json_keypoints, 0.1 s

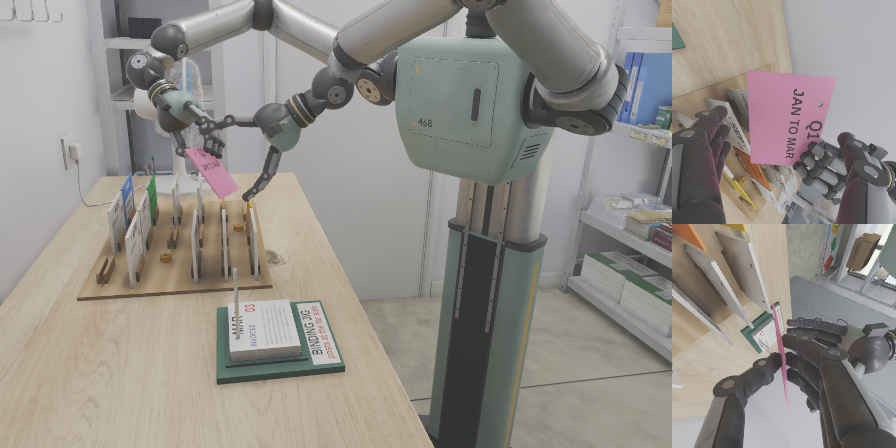R 501 -306 253, -13 79 -59, -60 42 69, 0, tips 0 -10 144, 23 5 147, 0 6 147, -23 7 146. L 503 -223 249, 60 -53 -60, 33 -51 79, 126, tips 0 73 145, 23 -71 147, 0 -71 147, -23 -71 146. Base. Camera 1026 614 485, -65 -68 -34, -73 68 3
{"right": {"points": [516.1, -400.9, 324.5, 506.7, -309.8, 246.4, 494.7, -301.5, 260.2], "thumb": [0.0, -9.9, 144.5], "index": [23.0, 5.4, 146.7], "middle": [0.0, 6.0, 146.7], "ring": [-23.0, 6.8, 146.4]}, "left": {"points": [430.5, -158.9, 320.5, 526.6, -260.4, 306.9, 478.6, -185.4, 191.3], "thumb": [0.0, 72.9, 144.7], "index": [23.0, -71.0, 146.6], "middle": [0.0, -70.7, 146.7], "ring": [-23.0, -71.3, 146.4]}, "base": [0.0, 0.0, 0.000]}

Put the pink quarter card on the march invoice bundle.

{"right": {"points": [516.1, -400.4, 324.8, 506.7, -309.3, 246.7, 494.7, -300.9, 260.4], "thumb": [0.0, -0.3, 140.0], "index": [23.0, -0.2, 144.3], "middle": [0.0, -0.5, 143.9], "ring": [-23.0, 1.9, 144.4]}, "left": {"points": [437.2, -170.5, 312.4, 535.4, -270.1, 300.1, 489.8, -194.1, 184.4], "thumb": [0.0, 72.4, 145.2], "index": [23.0, -70.9, 146.6], "middle": [0.0, -70.6, 146.9], "ring": [-23.0, -71.3, 146.5]}, "base": [0.0, 0.1, 0.000]}
